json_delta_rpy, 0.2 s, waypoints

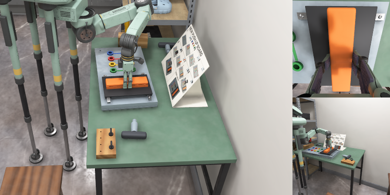R 513 -196 86, -1 0 -100, 34 -94 0, 55. Base. Camera 786 -1621 1197, -9 76 -64, 98 16 6

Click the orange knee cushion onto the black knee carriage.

{"arm": {"position": {"x": 0.0, "y": 0.0, "z": 0.1}, "rotation": {"roll": 0.0, "pitch": -0.1, "yaw": 0.1}, "grip": 0.38}}
